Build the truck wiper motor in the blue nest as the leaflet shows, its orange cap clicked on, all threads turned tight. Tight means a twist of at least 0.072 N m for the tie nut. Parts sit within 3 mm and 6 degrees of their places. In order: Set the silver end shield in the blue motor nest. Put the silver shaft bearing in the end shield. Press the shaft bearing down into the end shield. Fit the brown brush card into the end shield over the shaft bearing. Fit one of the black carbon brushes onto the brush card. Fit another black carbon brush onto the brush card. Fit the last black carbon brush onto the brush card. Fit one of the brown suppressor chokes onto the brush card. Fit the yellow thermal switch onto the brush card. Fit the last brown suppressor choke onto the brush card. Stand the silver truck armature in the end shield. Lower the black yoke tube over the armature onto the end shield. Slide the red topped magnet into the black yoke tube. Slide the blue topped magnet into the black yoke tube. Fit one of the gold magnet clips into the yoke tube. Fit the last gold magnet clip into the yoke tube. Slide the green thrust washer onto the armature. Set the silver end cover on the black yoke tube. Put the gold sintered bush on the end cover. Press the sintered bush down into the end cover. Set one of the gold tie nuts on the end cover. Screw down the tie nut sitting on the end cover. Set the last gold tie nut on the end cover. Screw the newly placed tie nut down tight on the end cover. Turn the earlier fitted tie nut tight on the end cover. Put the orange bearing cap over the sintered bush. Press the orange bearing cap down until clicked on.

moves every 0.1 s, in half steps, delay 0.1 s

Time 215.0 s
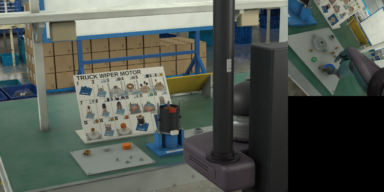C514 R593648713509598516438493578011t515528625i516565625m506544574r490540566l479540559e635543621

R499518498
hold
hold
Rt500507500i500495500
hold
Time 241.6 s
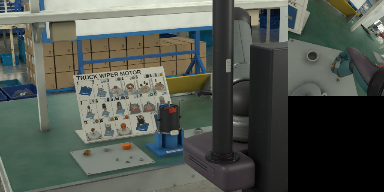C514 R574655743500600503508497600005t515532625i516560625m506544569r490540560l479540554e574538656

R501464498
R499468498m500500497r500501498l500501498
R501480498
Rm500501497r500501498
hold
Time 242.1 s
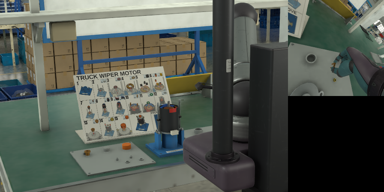C514 R574649743500600503508497600005t515532625i516560625m507544565r490542557l478541552e578534653

hold
R495476495
R486450487500498500500e522474473
R466422474500494500500e523454454
R447408458500490500500e518442443
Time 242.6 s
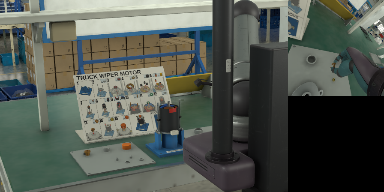C514 R572644742500600503507497600006t515532625i516560625m507545563r490542556l478541551e580532651

R428404447500486500500e504438437
R420410441498484499500
R413416437498482499500
R410422433498482501500
R407428430500482500500
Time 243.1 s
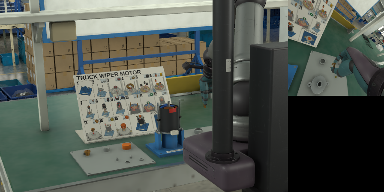C514 R556623730501600502496498600006t515532625i516560625m507545563r490542556l478541551e581519637

R406432428500482500500
R404436428498480501500
R402442427498480501500e492474446
R399450426498480501500e489478451
R399458424498480499500e482480457
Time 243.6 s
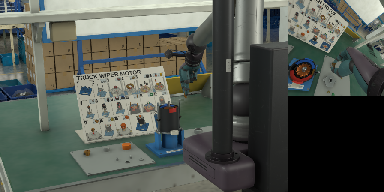C514 R534609714501600502481498598006t515532625i516560625m507545563r490542556l478541551e577509623

R399470426500480500500t502512496r499501500l500501499e479484466
R409488431500480500500
R430514446500486500500
R453536463498490501500
R476546480
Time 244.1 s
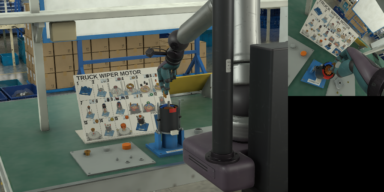C514 R514606699501600502468498595006t515532624i516560625m507545563r490543556l478542551e573506616

R492542492
R499526498
hold
hold
hold
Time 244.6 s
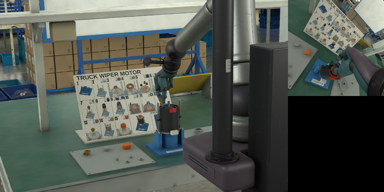C514 R512613698501600501467499594006t515532624i516560625m507545563r490543556l478542551e569507619

R501500498
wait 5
R504498499
hold
hold
hold
hold
R504502499502496499500
R503506497502494501500
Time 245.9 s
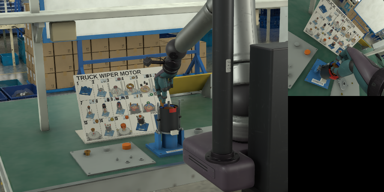C514 R512613698501600501467499594006t515532624i516560625m507545563r490543556l478542551e569507619

R503508497502494501500
R501510498
R500510500
R502510499
R502508499
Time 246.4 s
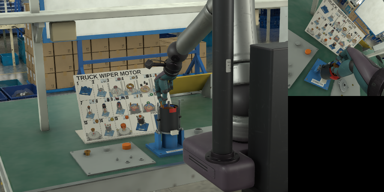C514 R512615698500600503463498593006t515532624i516560625m507545563r490543556l478542551e568508619

R502508499
R501506498
hold
hold
hold
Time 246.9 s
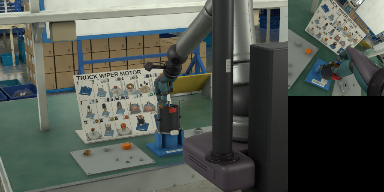C514 R512617698500600503464498593006t516532624i516560625m507545563r490543556l478542551e567508620

hold
Rt501509498i501492498
Rt500503499i500497499
Rt500499500i500501500
Rt500497500i500503500
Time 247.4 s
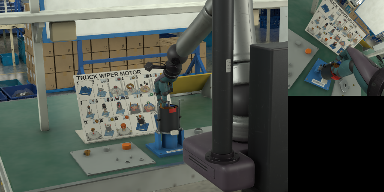C514 R512617698500600503464498593006t515532624i516561626m507545563r490543556l478542551e567508620

R502500499t500497500i500503500
hold
Rm500499504r500498503l501498503
Ri500501500m500498507r501497504l500499503
Rm500499506r500498507l501498506
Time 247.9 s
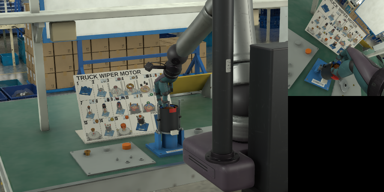C514 R512617698500600503464498593011t515528624i516565625m507544564r490542557l478541551e567508620

Rl500499504
Ri499500500m500500502r500500504l500500503
Rm500500502l500500502
Rm500500502r500500502
Rm500500502
Rm500500502l501500501
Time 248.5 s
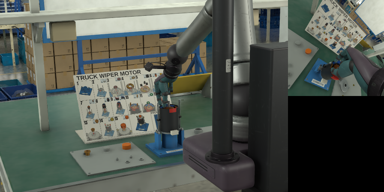C514 R512617698500600503464498593011t515528624i515566626m507543572r490540566l478540558e567508620

R501494498m499500502
R501490498m499501502
R502490499
hold
R501496498
R501498498
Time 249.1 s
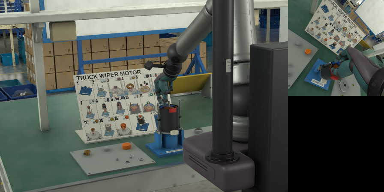C514 R512616698500600503464498593011t515528624i515566626m506543574r490540566l479540559e568508620

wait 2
Rt500495501i500506501
Rt499483502i499519502
Rt500470501i500531500
Rt500467498i500531497
Rt501477496i501520496
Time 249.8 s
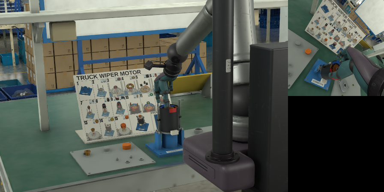C514 R512616698500600503464498593048t515505627i515592627m506544574r490540566l479540559e568508620

hold
Rt500496499
hold
hold
R508484498t500511502i500495502
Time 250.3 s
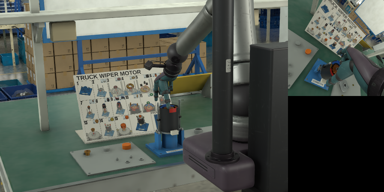C514 R512616698500600503464498593072t515488623i515606624m506544574r490540566l479540559e568508620

R516468500i500489502
R538462502t500512500i500489501
R559468503t500509496i500488496
R582486505t500509492i500489491
R597502505t500512484i500487483
